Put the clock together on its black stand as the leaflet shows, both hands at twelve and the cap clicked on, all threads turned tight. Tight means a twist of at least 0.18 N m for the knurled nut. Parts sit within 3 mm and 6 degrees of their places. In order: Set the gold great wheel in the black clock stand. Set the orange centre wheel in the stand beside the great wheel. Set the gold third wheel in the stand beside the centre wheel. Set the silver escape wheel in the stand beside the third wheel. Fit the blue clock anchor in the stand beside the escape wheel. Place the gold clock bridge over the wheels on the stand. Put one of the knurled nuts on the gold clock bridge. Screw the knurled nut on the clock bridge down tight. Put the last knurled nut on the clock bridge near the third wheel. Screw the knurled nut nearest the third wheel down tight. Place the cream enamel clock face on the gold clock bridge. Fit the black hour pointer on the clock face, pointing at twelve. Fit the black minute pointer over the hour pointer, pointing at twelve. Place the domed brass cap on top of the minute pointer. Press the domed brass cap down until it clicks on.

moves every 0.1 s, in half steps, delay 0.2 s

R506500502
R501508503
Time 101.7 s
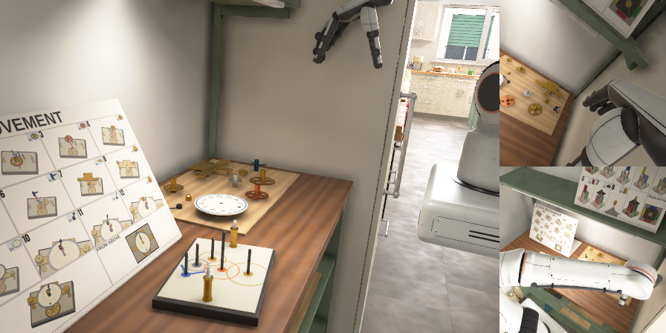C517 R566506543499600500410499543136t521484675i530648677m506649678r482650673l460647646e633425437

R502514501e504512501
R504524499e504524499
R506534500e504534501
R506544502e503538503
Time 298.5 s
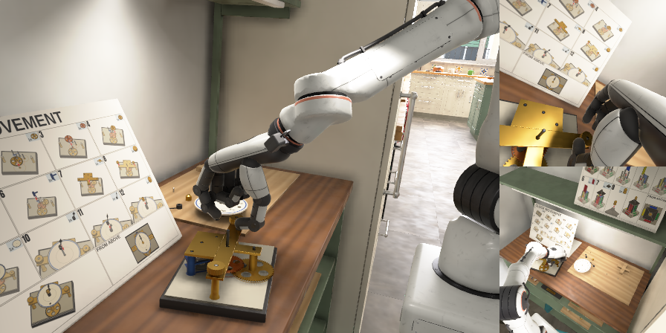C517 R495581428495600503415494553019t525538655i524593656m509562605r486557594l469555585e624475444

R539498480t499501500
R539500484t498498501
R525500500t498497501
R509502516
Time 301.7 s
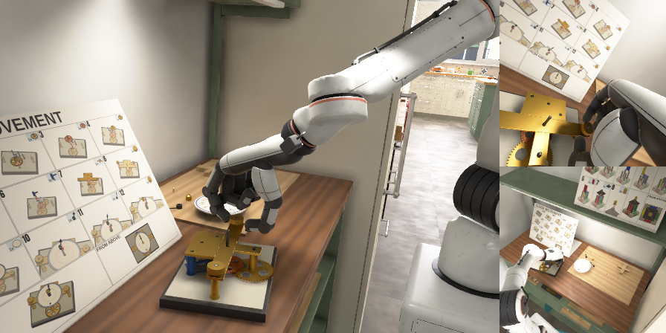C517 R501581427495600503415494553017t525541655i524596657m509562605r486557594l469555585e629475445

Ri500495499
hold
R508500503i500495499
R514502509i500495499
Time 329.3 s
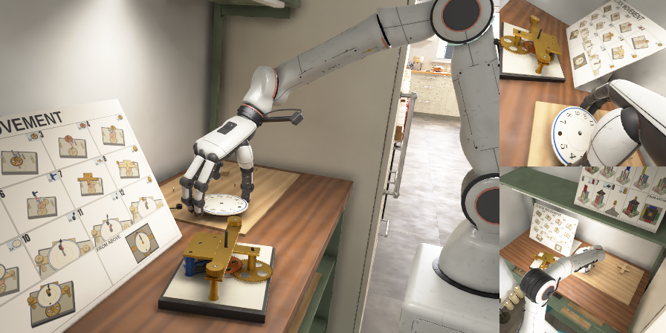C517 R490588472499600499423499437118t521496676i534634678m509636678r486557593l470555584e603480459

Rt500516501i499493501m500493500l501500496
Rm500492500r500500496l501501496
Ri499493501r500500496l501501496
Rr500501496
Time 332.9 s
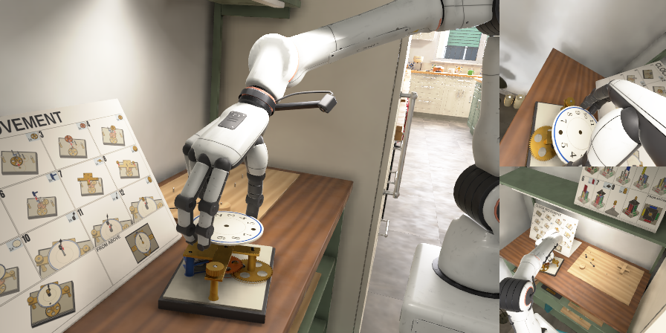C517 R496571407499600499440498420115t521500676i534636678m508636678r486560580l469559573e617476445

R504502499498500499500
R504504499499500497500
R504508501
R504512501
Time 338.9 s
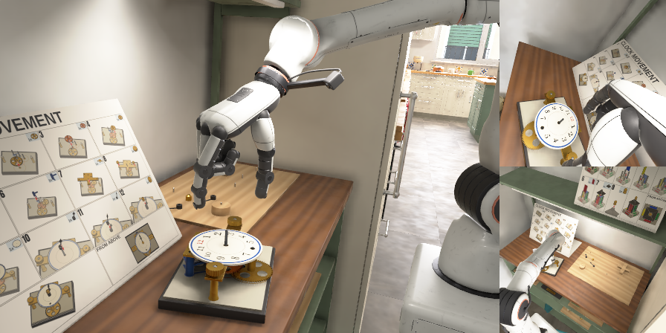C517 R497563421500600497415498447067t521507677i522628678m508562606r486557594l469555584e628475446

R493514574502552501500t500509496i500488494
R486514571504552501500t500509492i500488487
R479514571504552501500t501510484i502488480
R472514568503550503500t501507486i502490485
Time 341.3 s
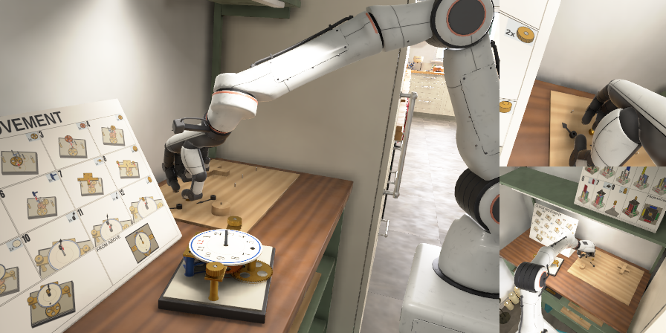C517 R467587475496600505437494577011t524544654i525590656m509561605r486557594l470555585e595482447

R499530502
R499536502
R502532501
R504522501
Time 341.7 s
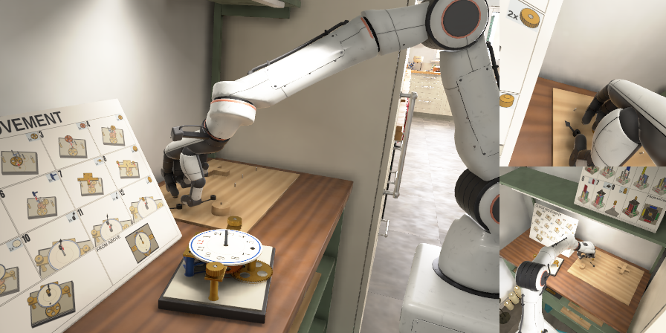C517 R466591476496600505437494577011t524544654i525590656m509561605r486557594l470556585e593483447

R504510501
hold
hold
Rt501502501i500497500
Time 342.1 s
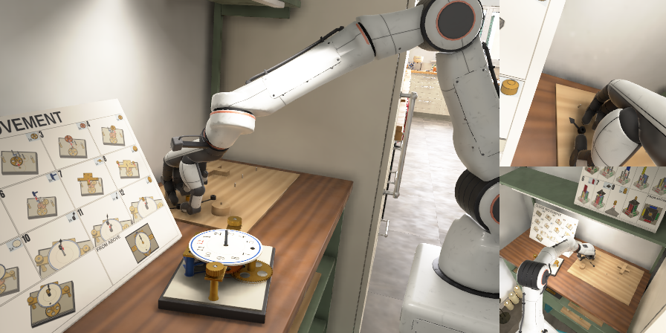C517 R466596475496600505437494577010t524544654i525590656m509561605r486557594l470556585e591484447

Rt500504501i500495500
hold
Rt500503501i500495500
Ri501495500
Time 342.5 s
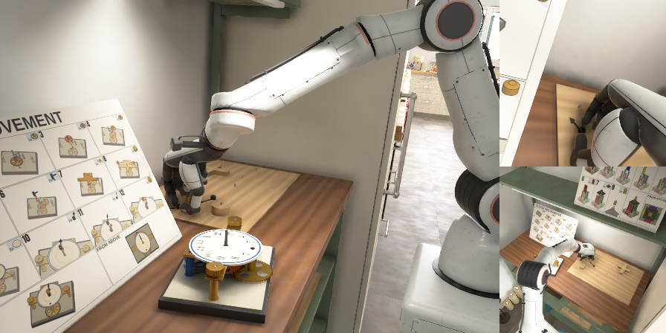C517 R466596475496600504437494577006t524547654i525587657m509561605r486557594l470556585e591484447

Rt501502500i501495500
Rt501503500i501495500
Rt500503500i500495500
Rt500499500i499499499
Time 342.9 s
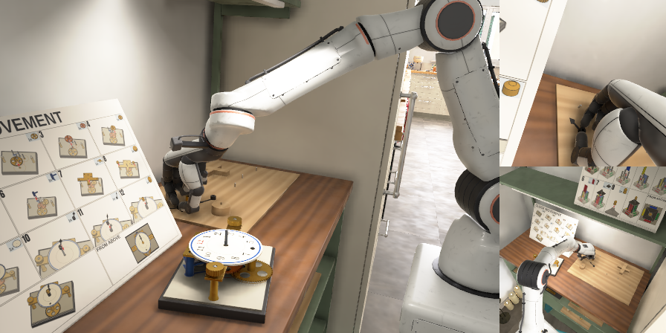C517 R466596475496600505437494577001t524549654i526582657m509561605r486557594l470556585e591484447

Rt500501499i500498498m500501498r500500497l500500498
Rt501502499i501497498m500500495r500500496l501500496
Rt501503499r500500496l501501496
Rm500500495r500500496l501501496
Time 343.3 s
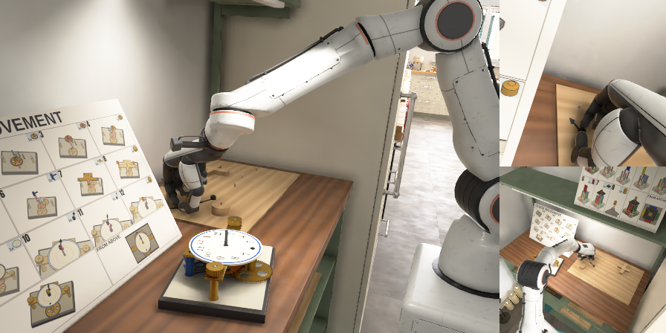C517 R466596475496600505437494577000t524550654i526580656m509562604r486557592l470556584e591484448

Ri500497499m500500496r500500496l501501496
Rt500503500m500500496r500500496
R504496501m500500496r500501496l500501497
R504490501m500500496r499501496l500501497
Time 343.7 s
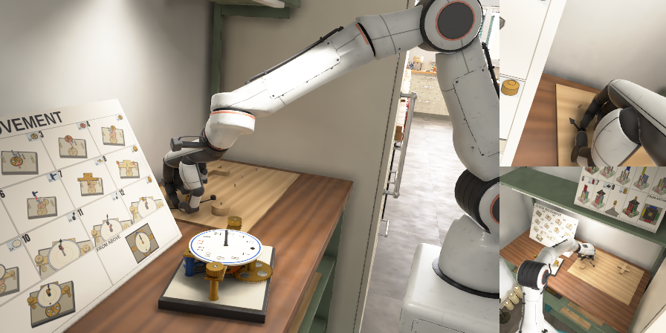C517 R466596475496600505437494577000t525550654i526580656m509562597r486557587l470557578e591484448

R504484501
R504478501t501504499i501496499m500501497r499502498l500501498
R504478501
R504480501
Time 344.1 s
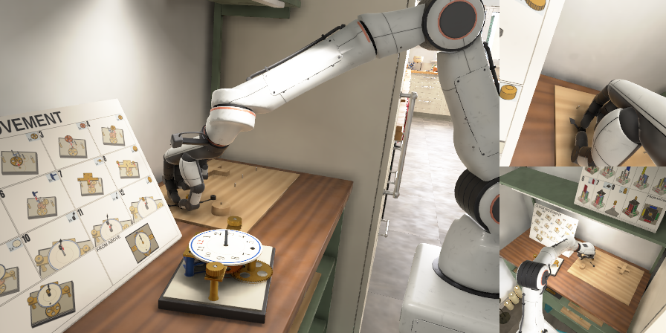C517 R466593476496600505437494577000t524550655i526580656m509562593r486558583l470558575e592484447

R504488501
hold
hold
hold
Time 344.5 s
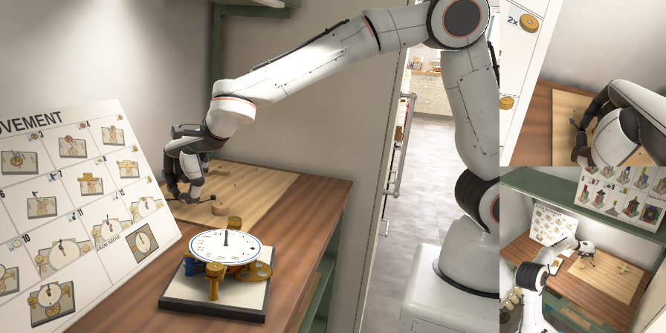C517 R466590475496600505437494577000t525550655i526579657m509563591r486559582l469559574e593483447

R504488499
R508472494t500504498i500496499r500501499
R522454474500506500500
R538448447500510500500
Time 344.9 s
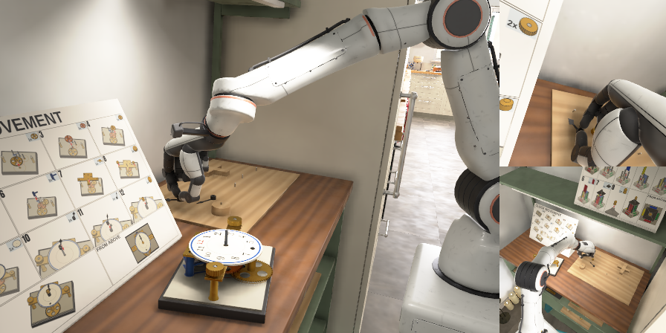C517 R466588475496600505437494577000t525551655i526579657m509563591r486559582l469559574e594483447

R554456417500514500500i501496498
R563470399499518497500
R569478389499520497500
R565480387499520497500
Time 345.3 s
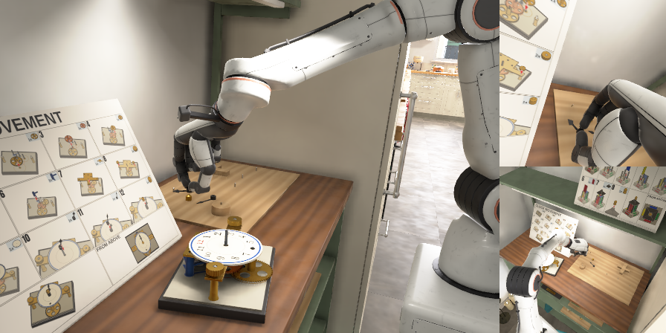C517 R475579462495600505444493582000t524551655i526578657m509563591r486560581l469559574e602479444

R561480388498522495500
R553478385494522494500
R549476379491524495500
R543476384489524494500
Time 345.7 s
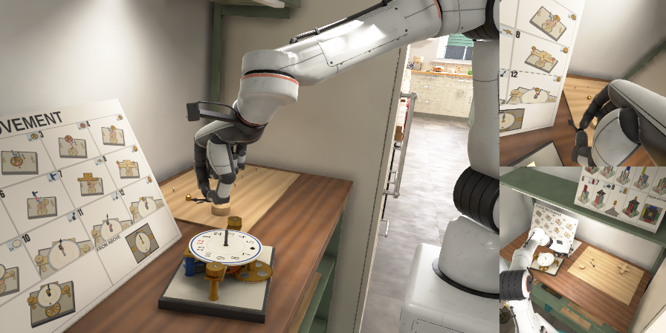C517 R487573437496600505457493590000t524551655i526578657m509563591r486560581l469559574e608478439

R536488392489522494500
R529502406489520494500
R519518441493512495500
R509526474
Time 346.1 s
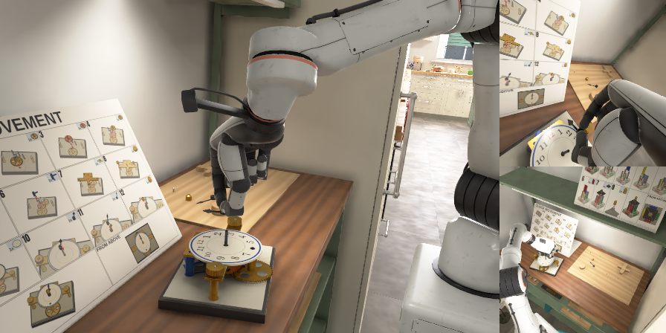C517 R495569413498600500473499596000t524551655i526578657m509563591r486560581l469559574e605479433

R505520493
R504506501
hold
hold
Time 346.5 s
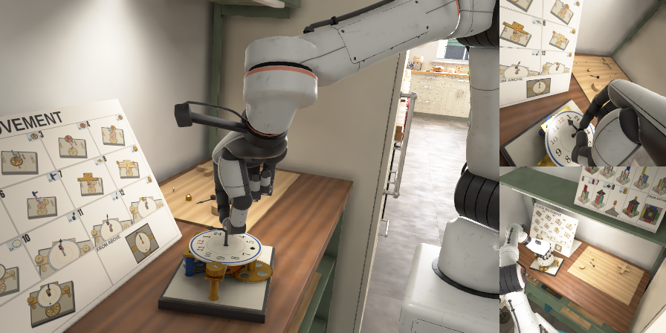C517 R497573407499600499477501597000t524551655i526578657m509563591r486560581l469559574e602481429

hold
hold
hold
R506500500
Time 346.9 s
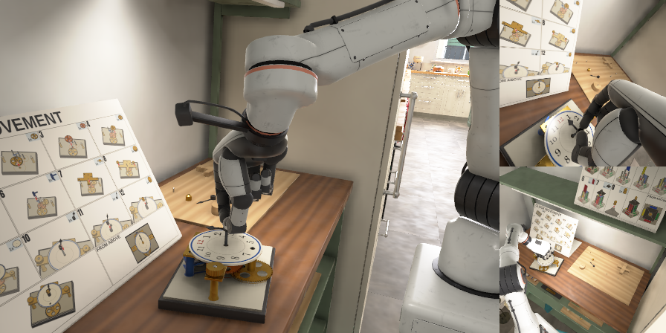C517 R497573407500600498477502597000t524551655i526578657m509563591r486560581l469559574e602481430

hold
hold
hold
R503500503499504504500
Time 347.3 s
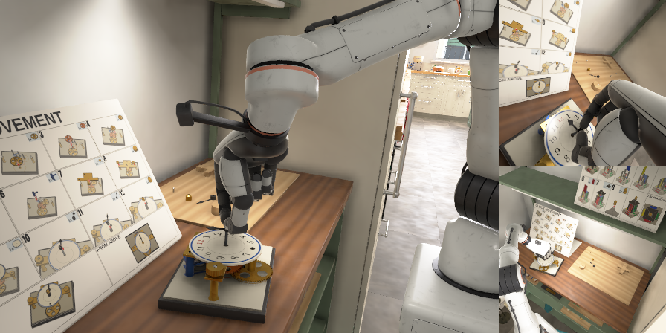C517 R497573407500600498477502597000t524551655i526578657m509563591r486560581l469559574e602481430

R503500503498506506500
R503500503496508505500
R503500503496508505500
hold
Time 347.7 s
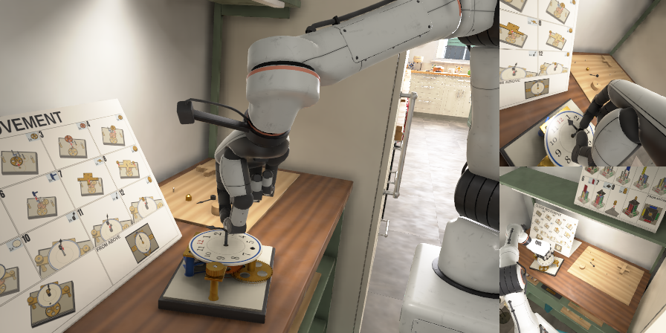C517 R497573407497600497479502598000t524551655i526578657m509563591r486560581l469559574e603481430

hold
hold
R504500501499500502500
R504502501
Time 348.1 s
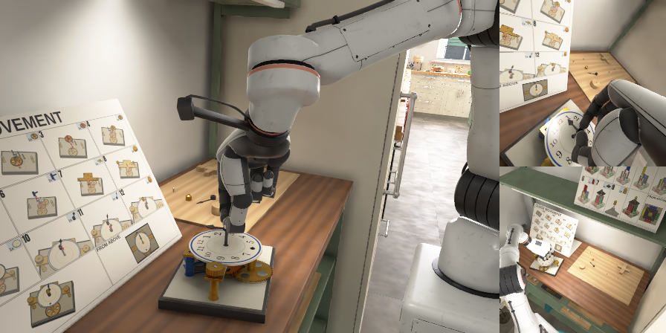C517 R497573407495600496482503598000t524551655i526578657m509563591r486560581l469559574e603480430

R506508502499498502500
R506512502
R504508501
hold
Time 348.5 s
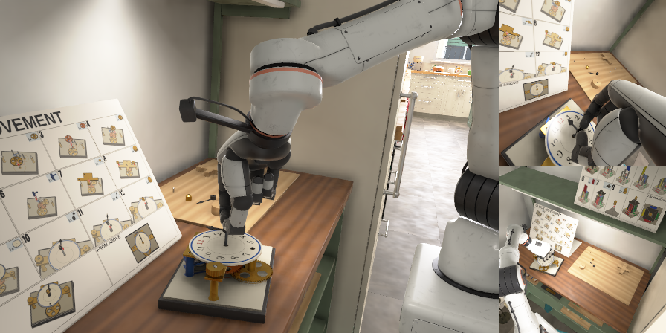C517 R497574407494600495482503598000t524551655i526578657m509563591r486560581l469559574e603480430

hold
R504500501
R504502501
R504510501500502500500
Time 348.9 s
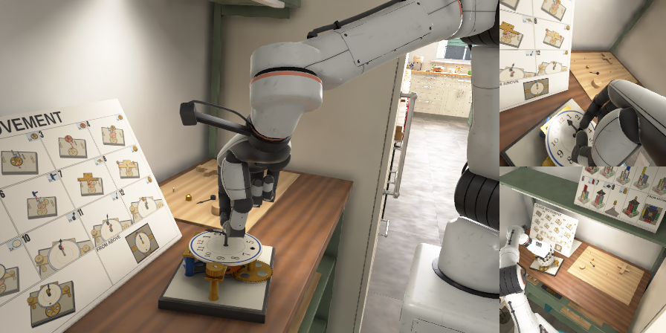C517 R497575407494600495482503598000t524551654i526578657m509563591r486560581l469559574e603480430

R504520501500504500500
R504524501500504500500
R504520501499504502500
R504512501
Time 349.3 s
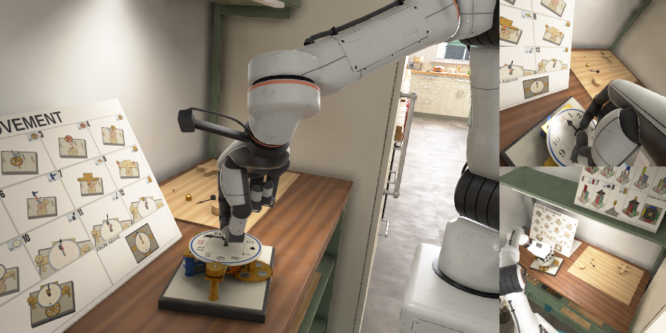C517 R497577407494600496483503598000t524551654i526578657m509563591r486560581l469559574e602481430

hold
hold
hold
hold
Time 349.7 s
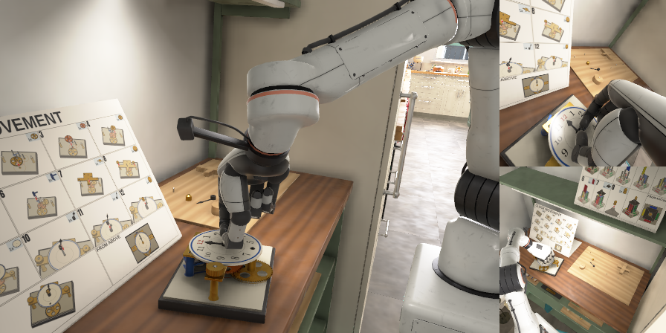C517 R497580407494600495485504599000t524551654i526578657m509563591r486560581l469559574e602481429

hold
R503500503
hold
hold
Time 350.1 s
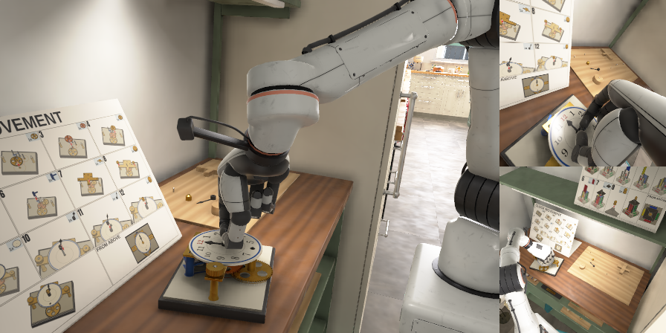C517 R497580407494600495485504599000t524551654i526578657m509563591r486560581l469559574e602481429

Rt500502499i500498499
Rt500501500i500501500
Rt500499500
Rt500498500i500502500
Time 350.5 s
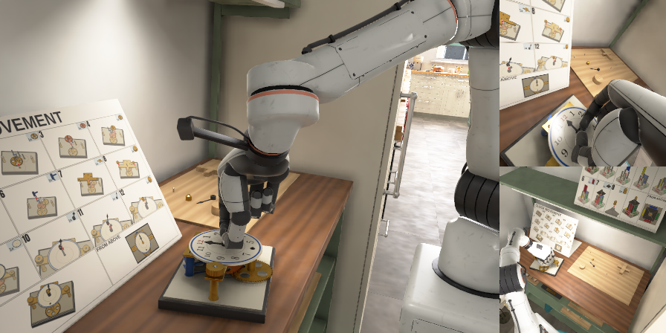C517 R497580407494600495485504599000t524551655i526578657m509563591r486560581l469559574e601481429

Rt500497500i500503500
Rt500497500i499503500
Rt500494500i499509500m500499505r500498503l500499502
Rt501496500m500500509r500498506l500500505
